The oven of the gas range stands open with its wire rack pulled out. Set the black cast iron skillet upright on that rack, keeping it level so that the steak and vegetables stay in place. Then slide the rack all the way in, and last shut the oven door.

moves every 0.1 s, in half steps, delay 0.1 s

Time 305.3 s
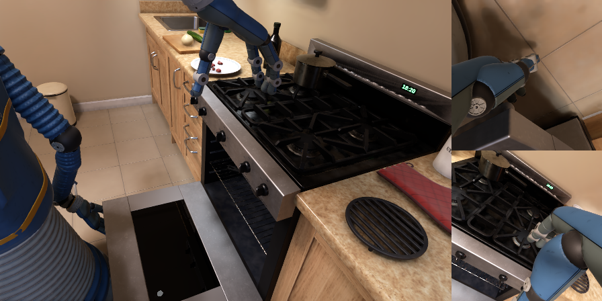C537 R508575415500600500590500543154t526483696i537667699m507668700r478668694e427481305 L377802495594513533506402520000t606348627i541370667m509364678r476374669e355662463

L506464487e533476522
L504458495r500502499e534476521
L502452496r500507498
L503446498r500511498
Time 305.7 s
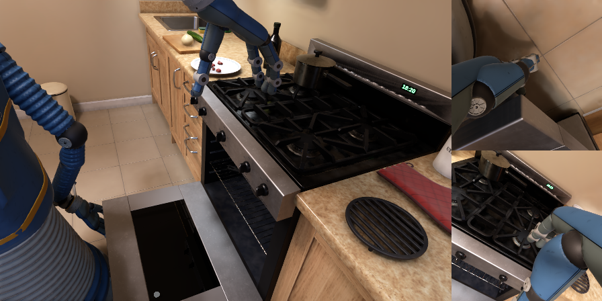C537 R508575415500600500590500543154t526483696i537667699m507668700r478668694e427481305 L378797493593513533507402519000t606348627i541370667m509364678r477366670e361658464

L502442499496500493500r499512497
L504438500r499513497
L506426501r499514497
L508410502496500493500r500515497
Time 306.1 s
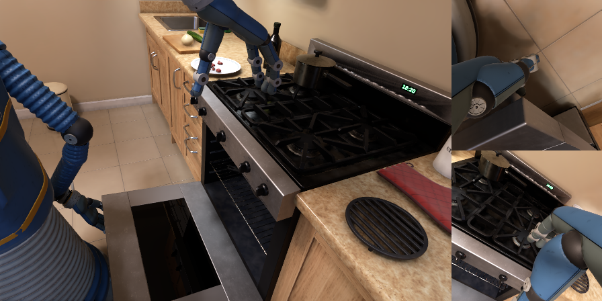C537 R508575415500600500590500543154t526483696i537667699m507668700r478668694e427481305 L379787492594512533506402518000t606348627i541370667m509364678r476368670e367653464

L509392504497498492500r500515496e557444504
L509380506496500490500r500515496e559436527
L508374505497500492500r500513495e559430541
L514370503497502492500e559424534
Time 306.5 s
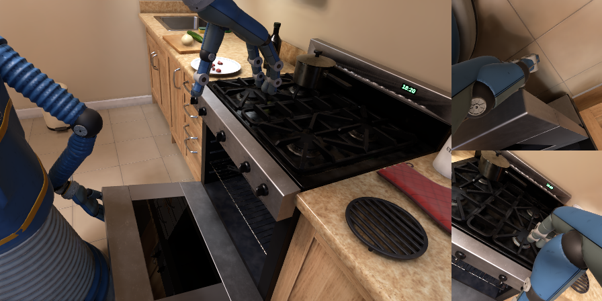C537 R508575415500600500590500543154t526483696i537667699m507668700r478668694e427481305 L382771494593509535503401516000t606348627i541370667m509364678r476371670e378642464

L523370502498500494500r501512496e562418515
L529370501498500494500e559412522
L538372497500498493500e557404535
L545372496500498493500r500511498e556398529
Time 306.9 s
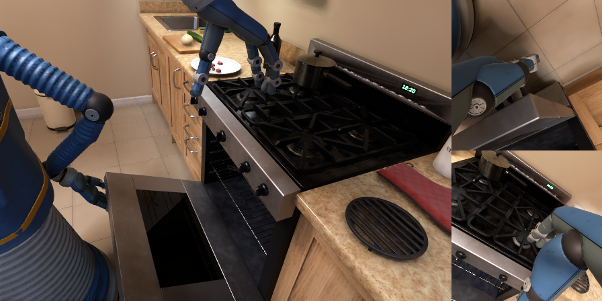C537 R508575415500600500590500543154t526483696i537667699m507668700r478668694e427481305 L386745495593505537501401511000t606348627i541370667m509364678r477374668e389628467

L552374493501498494500e554392506
L557374493501496494500r499510499e552384503
L562376494501494494500e544376532
L564380497498494494500e541368538
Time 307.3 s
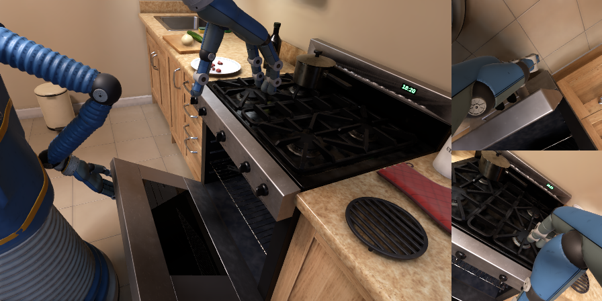C537 R508575415500600500590500543154t526483696i537667699m507668700r478668694e427481305 L394726495592502539500400504000t606348627i541370667m509364678r478374667e399610468

L571382500497496495500r498510499e534364528
L575384502497496495500e532356513
L578388508495496496500i499502500r499510500
L583388516494496494500m500503500
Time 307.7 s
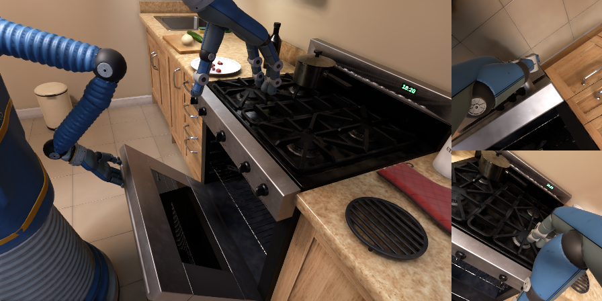C537 R508575415500600500590500543154t526483696i537667699m507668700r478668694e427481305 L407704496591497542499400495000t606348627i542369668m509362678r476375668e405589470

Re512506511 L588392527493498493500e508350516
L592396537494498490500m500505499r500508500e500358526
L598400542493498488500i500503500r500506500e492364529
L601404548494496487500m499507500e487372525
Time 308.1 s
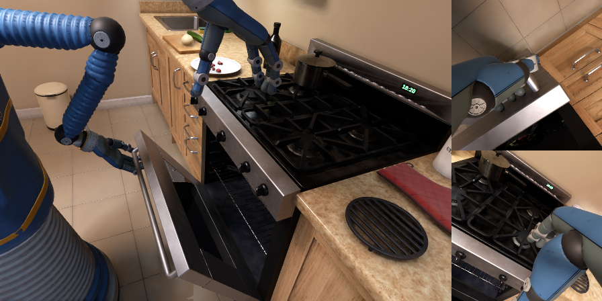C537 R508575415500600500590500543154t526483696i537667699m507668700r478668694e427481305 L422687500591496542498400494000t606348627i541370668m509360677r476378669e407566470

L606408552m499508500r500504500
L609414552497498488500m499509500r500502500
L609420552499500487500i500499500m500510501r500500499
L606430552500500486500m500511501r500499500
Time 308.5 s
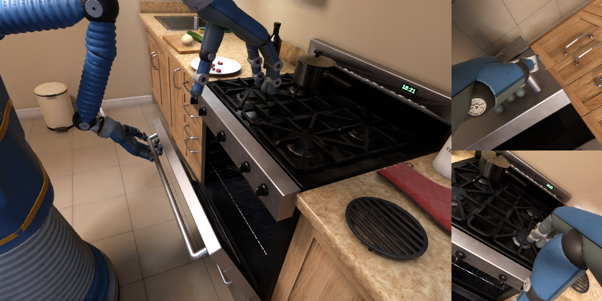C537 R508575415500600500590500543154t526483696i537667699m507668700r478668694e427481305 L439673508590493542495400495000t606348627i541372668m508361676r476380669e405544471

L596442548501498487500m501510502r500498500
L585450545i500499500m500509502r500497500
L575458540501498490500r500497500
L569464539m500503503r500497500
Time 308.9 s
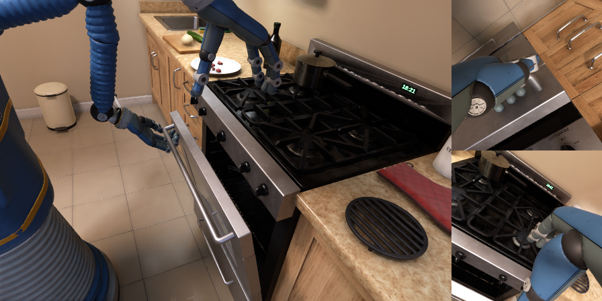C537 R508575415500600500590500543154t526483696i537667699m507668700r478668694e427481305 L454665515590490542491401495000t606348627i541371668m508369676r476377669e403534470

L562470534502500492500m501501503r500498500
L554476530m501499503
L541482524501500494500m500498502
L534486521501498494500m500497501
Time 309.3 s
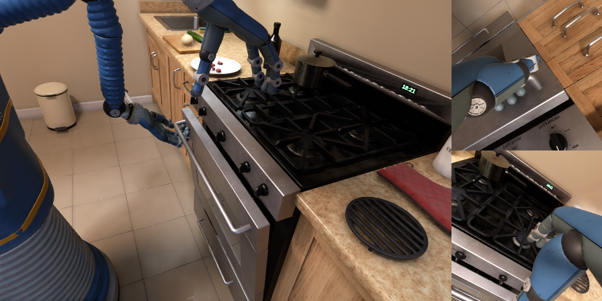C537 R508575415500600500590500543154t526483696i537667699m507668700r478668694e427481305 L464661519590487542488401494000t606348627i541371668m509370678r476375669e401531471

L531488519m500497500
L530490517m500497500
L527490516m500497500
L523490514502500499500m500498499
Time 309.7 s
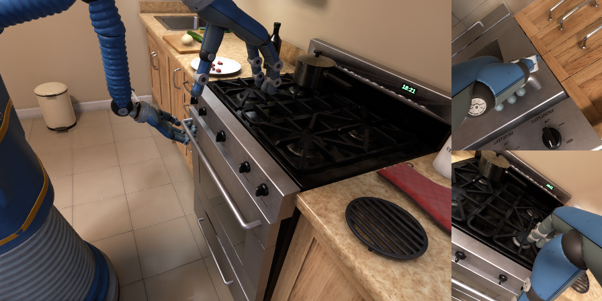C537 R508575415500600500590500543154t526483696i537667699m507668700r478668694e427481305 L471658523589484543486401493000t606348627i541371668m509366679r476374669e401531471

L511494507e500506512
L501496502e500504512
Le499502510
Li500501499
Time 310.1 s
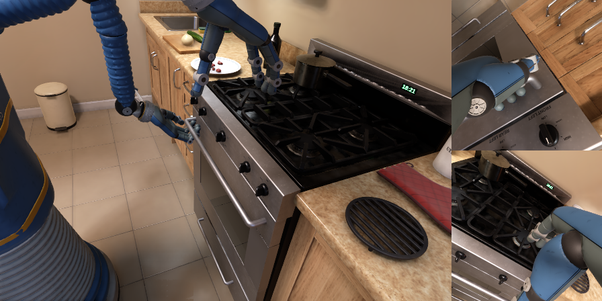C537 R508575415500600500590500543154t526483696i537667699m507668700r478668694e427481305 L474658525589483543485401492000t606348627i541370668m509364678r476374669e401531472

Lr501500500
hold
L499496503
L503496505r500499500
L507496507
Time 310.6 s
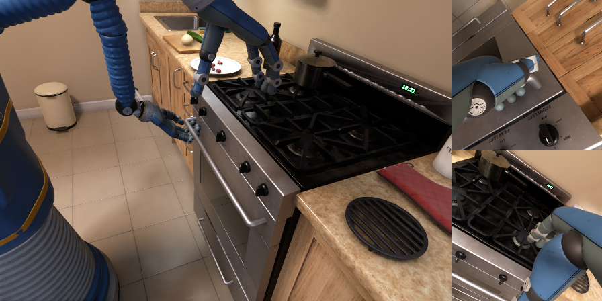C537 R508575415500600500590500543154t526483696i537667699m507668700r478668694e427481305 L474658525589483543485401492000t606348627i541371667m509364678r477374669e401531472

L509496506r499500500
L510494505499500498500
L511494507i500500501
L511494507
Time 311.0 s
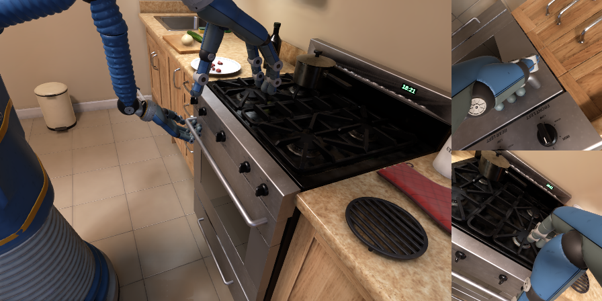C537 R508575415500600500590500543154t526483696i537667699m507668700r478668694e427481305 L476658526589484543485401493000t606348627i541371667m509365677r476374669e401531472

L513494509
L514492508
L515492509m499499501
L518490510502500496500
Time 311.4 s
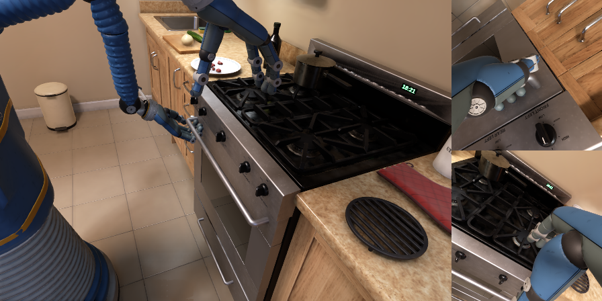C537 R508575415500600500590500543154t526483696i537667699m507668700r478668694e427481305 L477658526589485542486401493000t606348627i541371668m509365676r476374669e401530473

L519490512
L522488512m500497504
L525486513m500496505
L498498501500500500500
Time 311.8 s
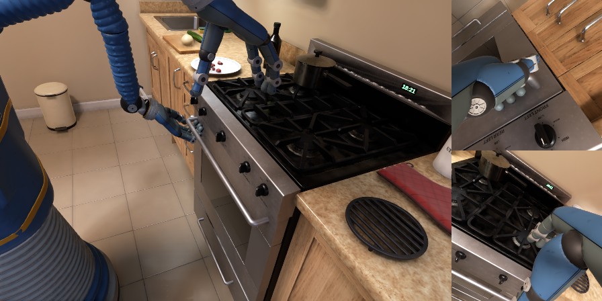C537 R508575415500600500590500543154t526483696i537667699m507668700r478668694e427481305 L478658527590487542488401494000t606348627i541371668m508368674r476374669e401530473

Lm500494506
Lm500493505
hold
L504496502m500494503
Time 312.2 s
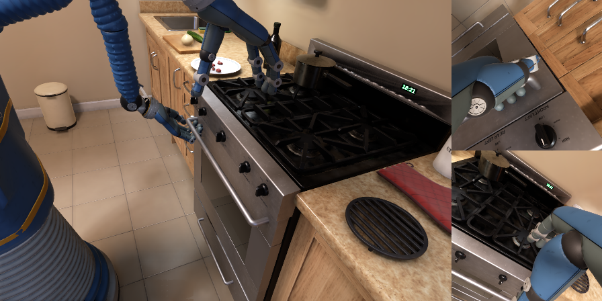C537 R508575415500600500590500543154t526483696i537667699m507668700r478668694e427481305 L477659527590489541490401495000t606348627i541371668m508366678r476374669e400528473

R496496500 Lm500493503
hold
L504504502
L500518500
